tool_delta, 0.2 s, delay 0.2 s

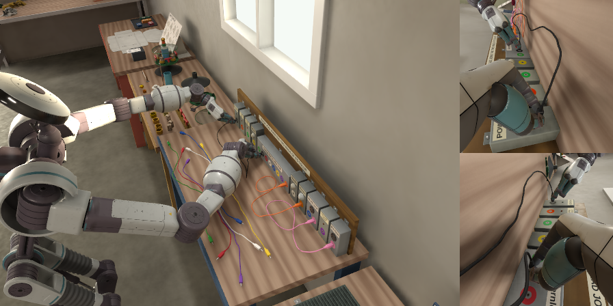R 59 1140 1474, 72 62 30, -37 -3 93, 0, tips 22 43 152, 24 71 156, 9 55 78. L -65 1142 1799, 74 63 24, -33 3 94, 0, tips 22 -45 153, 25 -72 156, 9 -56 79. Base. Camera 1194, -4 61 79, 100 7 0

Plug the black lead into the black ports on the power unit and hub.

R499497507500500500500t504531487i506469485m500500501 L499499505t503474490i504527489m500500501 B500500500
